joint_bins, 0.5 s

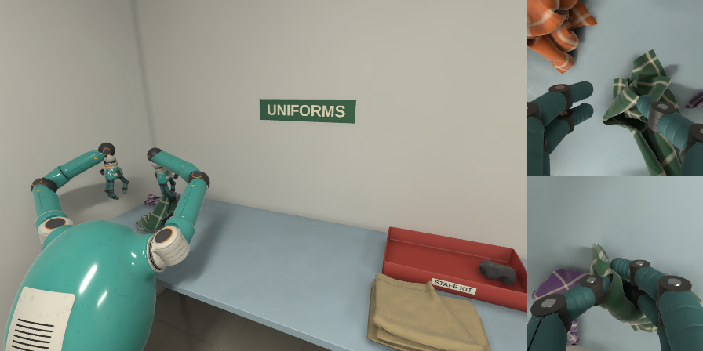R joints 142 32 -72 70 90 -101 -110, 587 41 186, 30 -7 -95, -95 3 -30, 0, tips 0 -8 146, 12 4 147, -12 6 147. L joints 129 84 -61 99 -72 110 39, 506 282 203, 9 -2 -100, 98 -17 9, 40, tips 0 29 146, 12 -28 147, -12 -28 147. Torso joints 303. Base. Camera -655 -737 735, 92 22 -32, 22 -98 -3

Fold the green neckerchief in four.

152 161 129 167 116 116 144 1 128 128 128 128 128 128 128 128 128 128 128 128 128 128 128 128 81 128 128 128 128 128 128 128 128 128 128 128 128 128
